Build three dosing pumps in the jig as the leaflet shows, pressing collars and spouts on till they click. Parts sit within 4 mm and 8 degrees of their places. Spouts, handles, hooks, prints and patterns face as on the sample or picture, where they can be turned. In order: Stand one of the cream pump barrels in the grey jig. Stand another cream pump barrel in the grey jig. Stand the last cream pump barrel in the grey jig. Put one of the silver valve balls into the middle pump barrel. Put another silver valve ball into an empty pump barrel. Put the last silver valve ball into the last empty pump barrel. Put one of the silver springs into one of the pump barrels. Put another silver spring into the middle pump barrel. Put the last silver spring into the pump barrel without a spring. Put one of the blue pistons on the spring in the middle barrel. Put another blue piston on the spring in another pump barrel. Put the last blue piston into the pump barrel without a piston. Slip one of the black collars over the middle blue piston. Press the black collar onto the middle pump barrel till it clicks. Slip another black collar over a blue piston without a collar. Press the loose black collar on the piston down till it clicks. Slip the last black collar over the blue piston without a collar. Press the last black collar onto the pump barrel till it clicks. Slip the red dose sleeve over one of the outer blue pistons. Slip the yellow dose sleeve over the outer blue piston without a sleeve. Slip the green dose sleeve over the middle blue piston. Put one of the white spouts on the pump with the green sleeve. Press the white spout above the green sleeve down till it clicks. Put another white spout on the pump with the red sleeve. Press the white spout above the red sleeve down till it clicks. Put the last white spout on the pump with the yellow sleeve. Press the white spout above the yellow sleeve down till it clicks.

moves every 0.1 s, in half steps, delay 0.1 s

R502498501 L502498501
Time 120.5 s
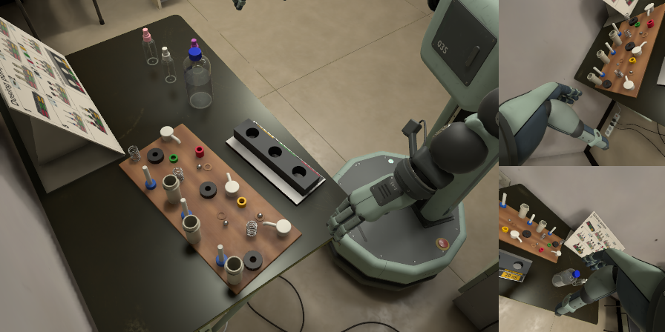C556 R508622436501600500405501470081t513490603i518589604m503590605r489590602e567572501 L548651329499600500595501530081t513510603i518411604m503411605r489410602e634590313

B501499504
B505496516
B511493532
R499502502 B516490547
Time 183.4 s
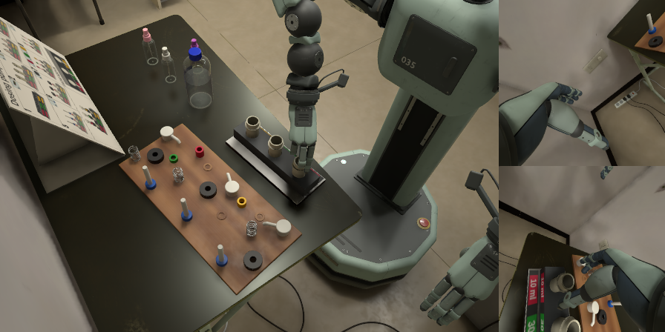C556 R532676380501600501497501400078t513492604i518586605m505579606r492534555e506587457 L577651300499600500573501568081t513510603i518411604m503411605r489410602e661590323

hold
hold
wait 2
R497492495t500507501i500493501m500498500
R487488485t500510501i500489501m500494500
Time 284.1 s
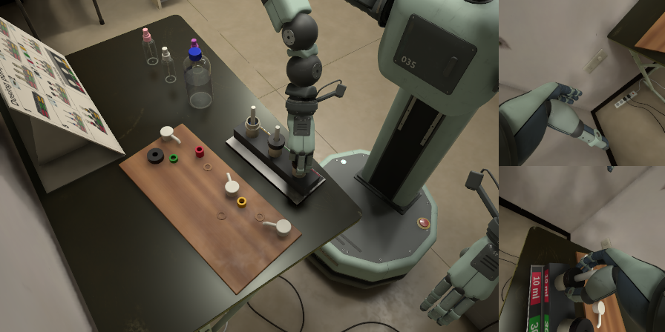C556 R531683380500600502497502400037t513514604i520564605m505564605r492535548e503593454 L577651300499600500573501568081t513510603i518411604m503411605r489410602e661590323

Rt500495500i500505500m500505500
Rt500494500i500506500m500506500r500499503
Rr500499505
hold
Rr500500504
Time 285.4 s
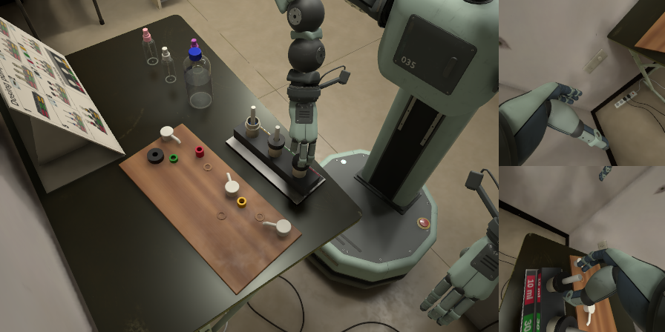C556 R531669380500600502497502400050t513508604i520570605m505571605r492534556e507585461 L577651300499600500573501568081t513510603i518411604m503411605r489410602e661590323

R437474512500496500500
R408508517
R397528518500498500500
R398534519500498500500
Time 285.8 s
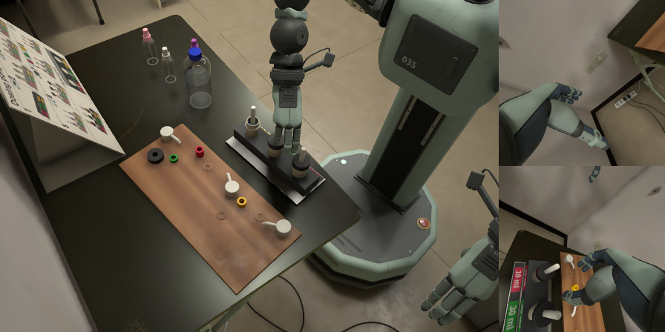C556 R517665382500600502500502400050t513508604i520570605m505571605r492534556e505591471 L577651300499600500573501568081t513510603i518411604m503411605r489410602e661590323

R401534519500498500500
R402532518500498500500
R401534519499498502500
R401534519499498502500
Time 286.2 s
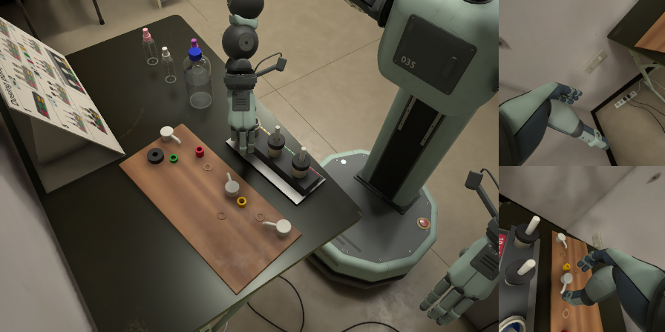C556 R495673386501600502501502400050t513508604i520570605m505571605r492534556e502598475 L577651300499600500573501568081t513510603i518411604m503411605r489410602e661590323

R401532519500498500500e486530489
R402532518500498500500e485530480
R401532516500498500500e485530473
R400534518e487528465
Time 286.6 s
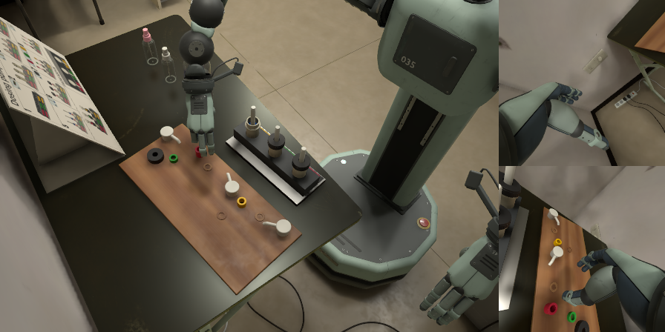C556 R477679390501600501503501400050t513508604i520570605m505571605r492534556e500603474 L577651300499600500573501568081t513510603i518411604m503411605r489410602e661590323

R402532518499498502500
R405532517499496502500
R411532516
R432532513
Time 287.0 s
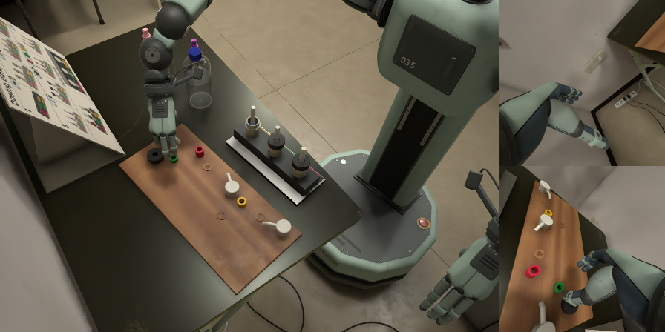C556 R453688395501600501506501400050t513508604i520570605m505571605r492534556e496612463 L577651300499600500573501568081t513510603i518411604m503411605r489410602e661590323

R460532509
R483524505500500503500
hold
hold
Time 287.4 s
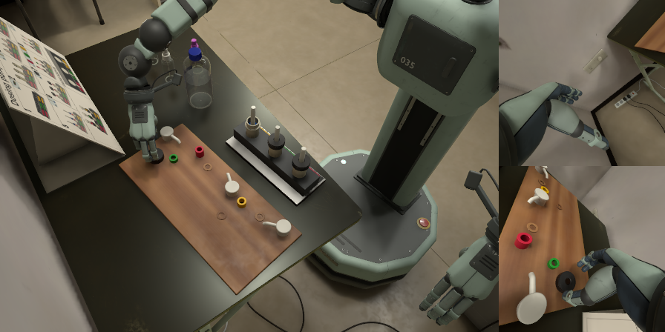C556 R445694396500600502506502400050t513508604i520570605m505571605r492534556e495617459 L577651300499600500573501568081t513510603i518411604m503411605r489410602e661590323

R502498501500500500500
R502498501
hold
R503506500
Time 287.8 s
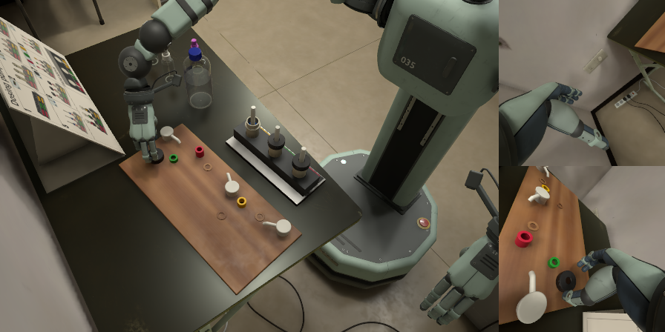C556 R445694396500600502506502400050t513508604i520570605m505571605r492534556e495617459 L577651300499600500573501568081t513510603i518411604m503411605r489410602e661590323

R501522498
R500532497
R500532500
R502522501
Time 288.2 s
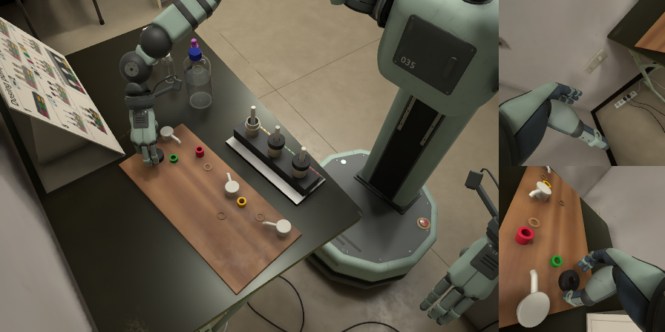C556 R445699395500600502506502400050t513508604i520570605m505571605r492534556e495621457 L577651300499600500573501568081t513510603i518411604m503411605r489410602e661590323

hold
hold
hold
hold
